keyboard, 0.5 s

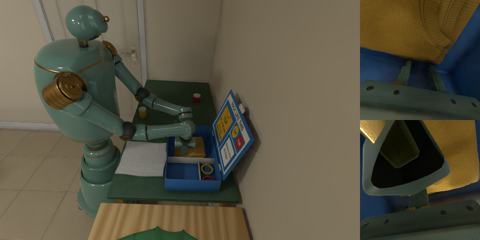R 68 805 775, 2 99 17, 100 -1 -5, 0. L 61 807 941, 0 96 27, -100 0 -1, 39. Base. Camera 1597, 3 59 80, 100 -5 0

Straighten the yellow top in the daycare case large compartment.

R> f6 L> a1 f10 w3 x3
